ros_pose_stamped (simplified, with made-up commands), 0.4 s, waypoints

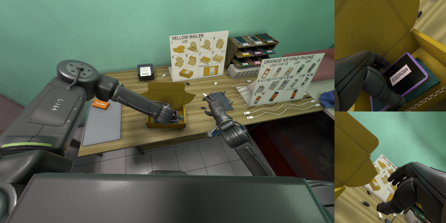R 455 -189 153, 68 18 -71, 69 18 70, 50, tips 12 8 105, 17 71 105, 3 71 105, -10 71 102, -23 73 92. L 456 6 54, 2 0 -100, -100 -2 -2, 66, tips 12 1 104, 18 -77 105, 3 -78 105, -11 -78 102, -22 -70 93. Base. Head 1 57. Camera 123 0 612, 54 1 -84, 1 -100 0
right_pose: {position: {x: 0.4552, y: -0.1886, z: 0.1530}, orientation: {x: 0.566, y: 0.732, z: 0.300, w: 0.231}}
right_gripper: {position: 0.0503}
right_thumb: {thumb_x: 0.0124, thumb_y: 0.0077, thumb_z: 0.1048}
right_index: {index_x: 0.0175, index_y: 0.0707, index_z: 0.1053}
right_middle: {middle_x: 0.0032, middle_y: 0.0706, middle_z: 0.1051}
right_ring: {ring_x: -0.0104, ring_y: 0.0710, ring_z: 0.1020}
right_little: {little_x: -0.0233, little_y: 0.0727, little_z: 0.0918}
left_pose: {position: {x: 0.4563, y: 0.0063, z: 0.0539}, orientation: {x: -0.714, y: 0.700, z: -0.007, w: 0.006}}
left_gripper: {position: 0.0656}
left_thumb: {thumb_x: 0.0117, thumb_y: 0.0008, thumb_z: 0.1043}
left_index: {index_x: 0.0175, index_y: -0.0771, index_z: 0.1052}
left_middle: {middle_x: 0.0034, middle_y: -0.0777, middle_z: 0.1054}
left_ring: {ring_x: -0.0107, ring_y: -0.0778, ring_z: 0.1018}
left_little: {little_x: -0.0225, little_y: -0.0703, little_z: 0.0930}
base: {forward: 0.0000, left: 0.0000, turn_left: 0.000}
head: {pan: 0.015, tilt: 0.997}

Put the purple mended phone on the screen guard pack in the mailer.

right_pose: {position: {x: 0.4552, y: -0.1892, z: 0.1531}, orientation: {x: 0.566, y: 0.732, z: 0.300, w: 0.232}}
right_gripper: {position: 0.0504}
right_thumb: {thumb_x: 0.0125, thumb_y: 0.0080, thumb_z: 0.1048}
right_index: {index_x: 0.0176, index_y: 0.0722, index_z: 0.1053}
right_middle: {middle_x: 0.0032, middle_y: 0.0706, middle_z: 0.1055}
right_ring: {ring_x: -0.0104, ring_y: 0.0709, ring_z: 0.1019}
left_pose: {position: {x: 0.4599, y: 0.0068, z: 0.0231}, orientation: {x: -0.717, y: 0.697, z: -0.005, w: 0.006}}
left_gripper: {position: 0.0511}
left_thumb: {thumb_x: 0.0137, thumb_y: -0.0242, thumb_z: 0.1033}
left_index: {index_x: 0.0182, index_y: -0.0642, index_z: 0.1052}
left_middle: {middle_x: 0.0036, middle_y: -0.0699, middle_z: 0.1051}
left_ring: {ring_x: -0.0106, ring_y: -0.0736, ring_z: 0.1019}
left_little: {little_x: -0.0226, little_y: -0.0731, little_z: 0.0915}
base: {forward: 0.0000, left: 0.0001, turn_left: 0.001}
head: {pan: 0.013, tilt: 0.997}
